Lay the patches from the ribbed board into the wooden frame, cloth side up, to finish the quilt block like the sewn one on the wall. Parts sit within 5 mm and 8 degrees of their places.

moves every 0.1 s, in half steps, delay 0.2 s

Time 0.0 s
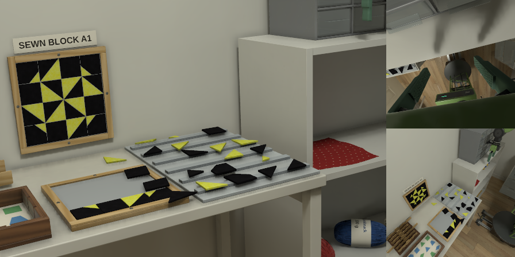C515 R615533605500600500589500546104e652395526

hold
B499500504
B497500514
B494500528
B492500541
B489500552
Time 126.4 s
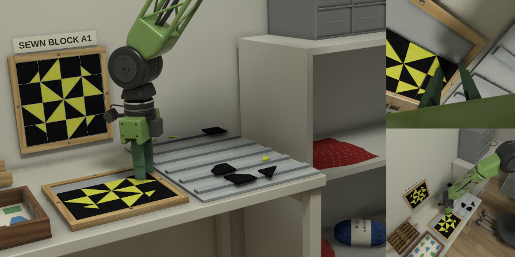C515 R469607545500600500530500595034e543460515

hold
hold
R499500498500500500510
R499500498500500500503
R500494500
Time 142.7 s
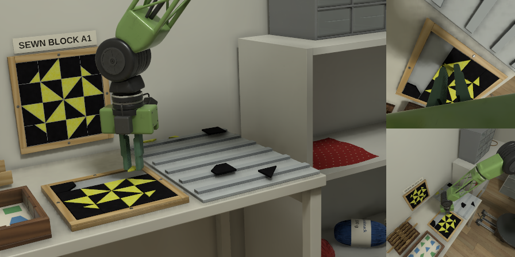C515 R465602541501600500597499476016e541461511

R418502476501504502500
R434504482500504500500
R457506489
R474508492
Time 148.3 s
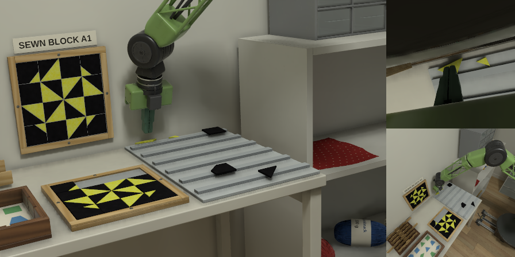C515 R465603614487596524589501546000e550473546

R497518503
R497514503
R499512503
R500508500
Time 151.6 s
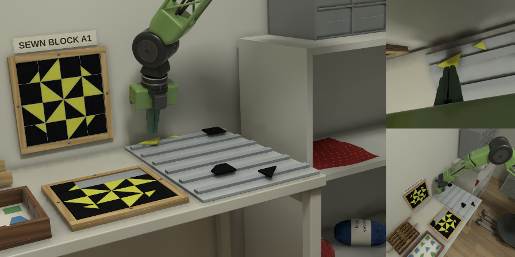C515 R469601606487596524589501545003e552466542

R501498497486544504500
R501498497485552505500
R499498498485556505500
R499498498484554503500
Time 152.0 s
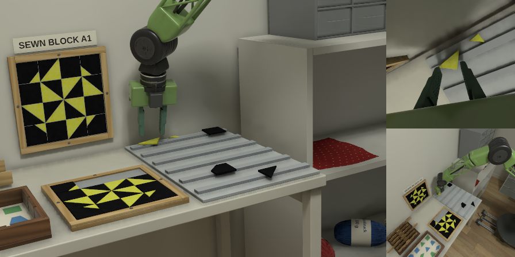C515 R469600605490598520597506522042e552468543

R499498498486554502500
R500498500487556501500
R497502499487556500500
R499504498487554500500
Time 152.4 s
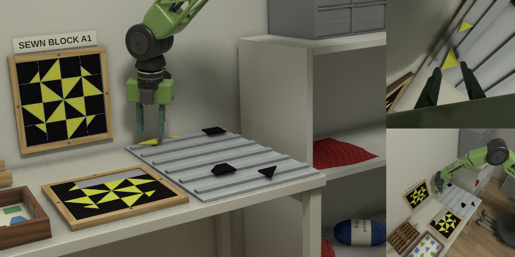C515 R469600605494599512597509479042e551470545

R500504500488552499500
R500502500489548496500
R497502499492538497500
R499502498495526498500
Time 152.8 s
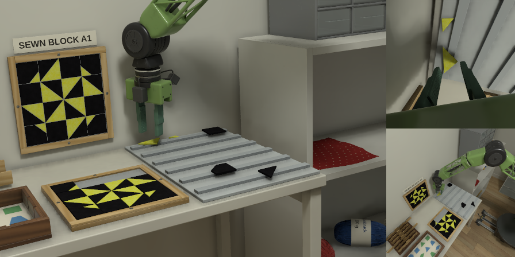C515 R469600605498600504580504440042e550474547

R500500500497512499500
R500504500
R500502500500500500500
hold
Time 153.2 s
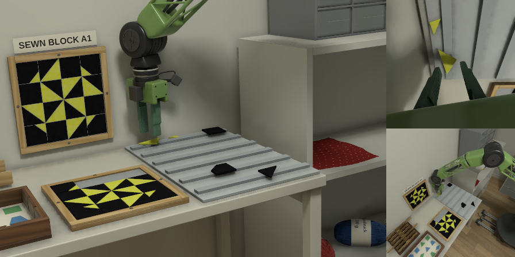C515 R468600605500600500566500425042e549476548

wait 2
R503506501
R506514504
R507518506
R504518505
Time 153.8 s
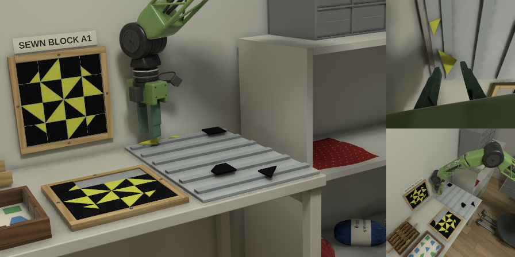C515 R469601605500600500566500424042e549477549

R502516504
R501514502
R501508502
R500504500
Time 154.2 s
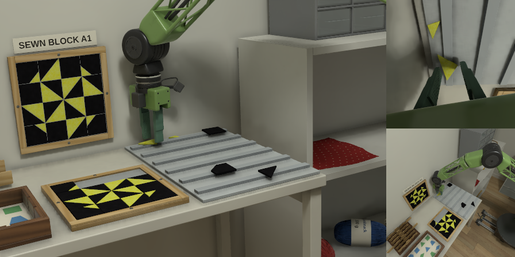C515 R470605605500600500566500425042e549478550

R500502500
R500502500500498500488
hold
hold
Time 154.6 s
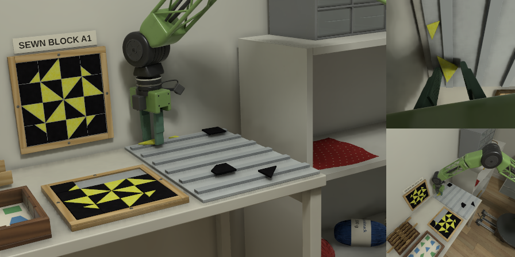C515 R470606606500600500566500424042e549479550

hold
hold
R500500500500500500495
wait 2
R500494500
R501488497
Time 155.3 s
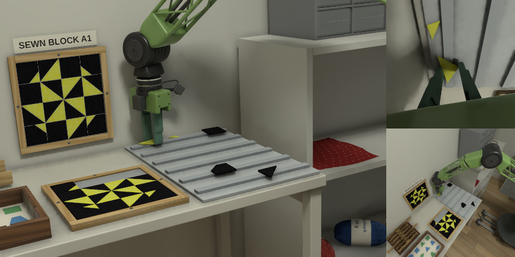C515 R470607606500600501566501425034e549479550

R499484494
R497486488500498500500
R490492474499494498500
R483496457499490498500
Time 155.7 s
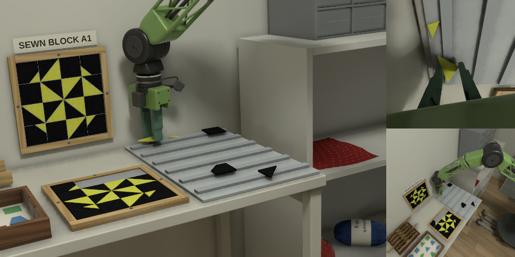C515 R470604605500600501566501425034e549477549

R473500437500486500500
R468498422500482500500
R465498410500480500500
R464500407498478501500
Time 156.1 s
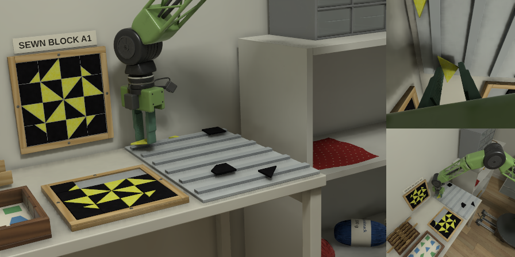C515 R465603594500600500573500431034e547475544

R464500407498478501500
R463500405500478500500
R465500404500478500500
R465500404500478500500
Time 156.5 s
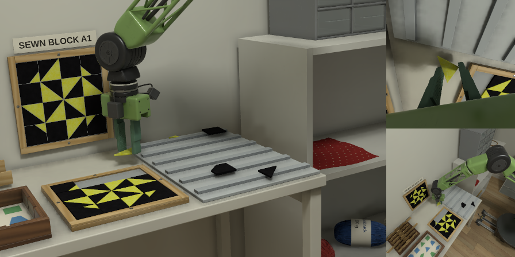C515 R457603573500600500583500444034e542473532

R464500407500478500500
R465500410500480500500
R471500423498482501500
R475502437498486501500
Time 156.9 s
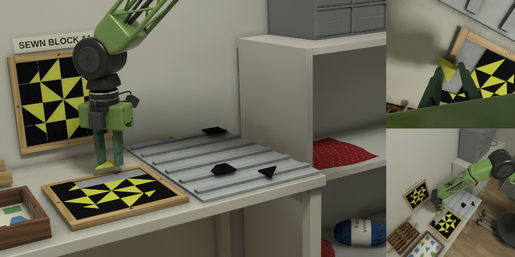C515 R449603552500600501591500459034e536471519

R483502457500490500500
R491504476500494500500
R498502490
R498502496
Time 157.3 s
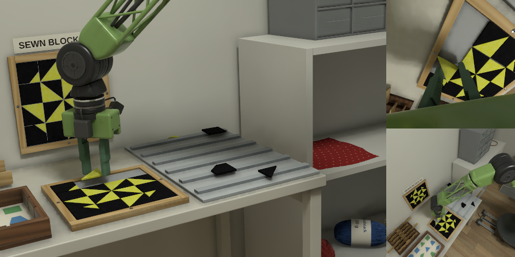C515 R445603540500600500595500468034e533471510

R499502498
hold
R500502500
hold
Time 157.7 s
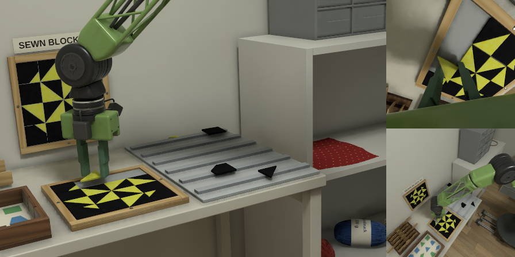C515 R444604539500600500595500469034e533472510

hold
hold
R500504500
R500508500
R498510501
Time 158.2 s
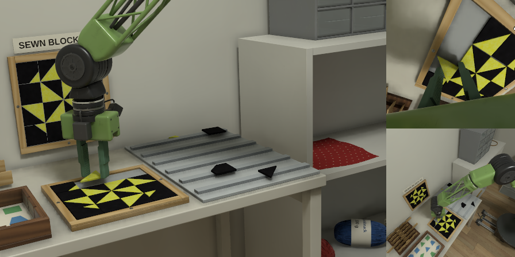C515 R444604539500600500595500469034e533472510

R500510500
R500510500
R500506500
R500504500
